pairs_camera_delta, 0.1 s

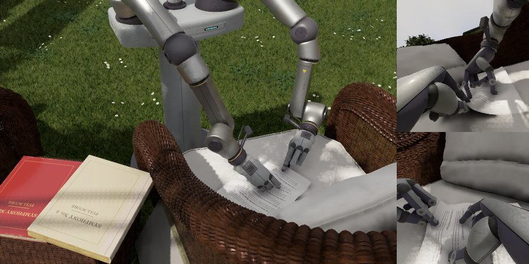R 238 165 1254, 44 41 80, 56 57 -60, 35, tips 18 11 137, 26 90 138, 6 35 97, -11 30 86. L 304 126 1271, -39 91 12, 24 -3 97, 0, tips 14 -44 138, 23 -54 138, 5 -37 93, -11 -28 71. Camera 1307, -1 -78 -62

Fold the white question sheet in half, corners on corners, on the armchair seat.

R: position x=+0 y=+0 z=+0 rotation rx=-0.1 ry=+0.0 rz=+0.0 grip=+1 thumb thumb_x=-2 thumb_y=-1 thumb_z=+0 index index_x=+0 index_y=+0 index_z=+0 middle middle_x=+0 middle_y=+1 middle_z=+1 ring ring_x=+0 ring_y=+0 ring_z=+1 | L: thumb thumb_x=+5 thumb_y=-25 thumb_z=-9 index index_x=-2 index_y=+20 index_z=-9 middle middle_x=+0 middle_y=+2 middle_z=-5 ring ring_x=+0 ring_y=+0 ring_z=+0
